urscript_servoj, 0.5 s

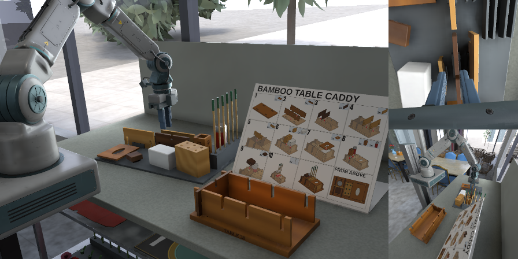R joints -29 49 -28 95 30 44 68, 602 86 916, 0 -1 -100, 99 15 0, 22. Torso joints 597. Base. Camera -325 -913 1345, 69 65 -32, 66 -75 -7
servoj([-0.4999, 0.8603, -0.4889, 1.6578, 0.5253, 0.7620, 1.1836])
rq_move(205)
set_torso([0.597])
set_base([0.000, 0.000, 0.0000])

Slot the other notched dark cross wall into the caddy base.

servoj([-0.4978, 0.8803, -0.4785, 1.6502, 0.5339, 0.7474, 1.1862])
set_base([0.000, 0.000, -0.0005])
